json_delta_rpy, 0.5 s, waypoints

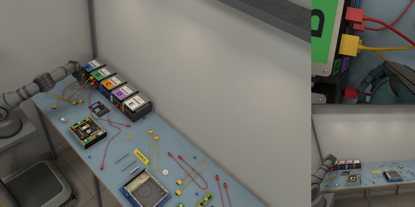R 620 144 35, 56 63 -55, -29 -47 -83, 0, tips 11 31 91, 17 39 91, 6 37 53. Base. Camera -26 -1078 1203, 54 45 -72, 71 -70 10

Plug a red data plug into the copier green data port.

{"arm": {"position": {"x": 4.1, "y": 0.9, "z": -0.1}, "rotation": {"roll": 0.0, "pitch": -0.4, "yaw": -0.1}, "thumb": {"thumb_x": 4.0, "thumb_y": 8.2, "thumb_z": -4.1}, "index": {"index_x": 1.0, "index_y": -7.6, "index_z": -5.2}, "middle": {"middle_x": -0.1, "middle_y": 0.2, "middle_z": 0.2}}, "base": {"forward": 0.0, "left": -0.2, "turn_left": 0.0}}
